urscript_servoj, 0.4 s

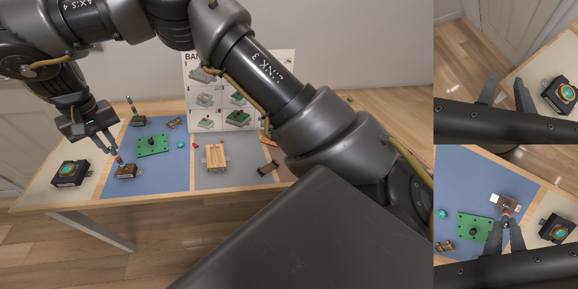R joints 119 -8 -111 75 -74 34 165, 536 24 139, 0 0 -100, -13 99 0, 13. L joints 118 48 -123 128 -65 -39 -6, 578 340 107, 73 11 -67, 15 -99 0, 29. Torso joints 655. Base. Head -35 48. Camera 114 -45 489, 54 -39 -75, -58 -82 0
servoj([2.0720, -0.1311, -1.9334, 1.3131, -1.2875, 0.5851, 2.8812]) # right
rq_move(224) # right
servoj([2.0672, 0.8295, -2.1389, 2.2289, -1.1411, -0.6856, -0.1082]) # left
rq_move(187) # left
set_torso([0.655])
set_base([0.000, 0.000, 0.0000])
set_head([-0.6179, 0.8437])

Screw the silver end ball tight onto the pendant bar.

servoj([2.0718, -0.1357, -1.9372, 1.3055, -1.2915, 0.5916, 2.8766]) # right
rq_move(201) # right
set_base([0.000, 0.000, 0.0001])
